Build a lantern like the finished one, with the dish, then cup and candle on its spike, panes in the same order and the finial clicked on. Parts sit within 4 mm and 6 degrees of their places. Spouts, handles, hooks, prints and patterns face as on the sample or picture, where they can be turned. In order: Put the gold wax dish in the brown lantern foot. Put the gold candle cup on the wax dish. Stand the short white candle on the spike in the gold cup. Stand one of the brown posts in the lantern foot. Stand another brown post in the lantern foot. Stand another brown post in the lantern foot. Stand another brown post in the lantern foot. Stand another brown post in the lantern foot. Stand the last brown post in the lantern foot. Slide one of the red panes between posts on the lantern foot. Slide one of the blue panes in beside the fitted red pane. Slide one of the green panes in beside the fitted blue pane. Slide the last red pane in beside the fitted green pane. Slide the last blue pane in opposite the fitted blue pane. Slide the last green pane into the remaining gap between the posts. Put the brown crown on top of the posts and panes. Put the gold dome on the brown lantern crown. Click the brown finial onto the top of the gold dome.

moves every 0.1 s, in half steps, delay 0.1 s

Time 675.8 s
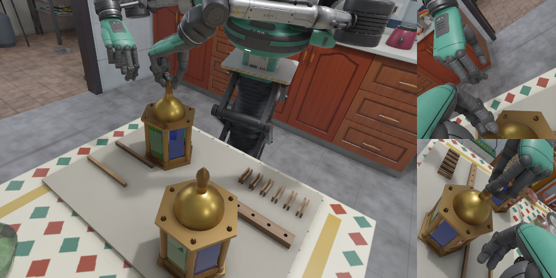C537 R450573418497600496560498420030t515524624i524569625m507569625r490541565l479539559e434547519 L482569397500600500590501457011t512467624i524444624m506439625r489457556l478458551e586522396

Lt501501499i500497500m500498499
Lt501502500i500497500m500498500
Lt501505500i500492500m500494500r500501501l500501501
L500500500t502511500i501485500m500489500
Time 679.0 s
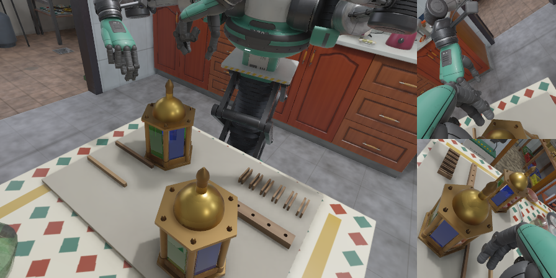C537 R450573418497600496560498420030t515524624i524569625m507569625r490541565l479539559e434547519 L497551405500600500590501457046t515483624i524423626m506423625r490460566l479461559e602513395

done
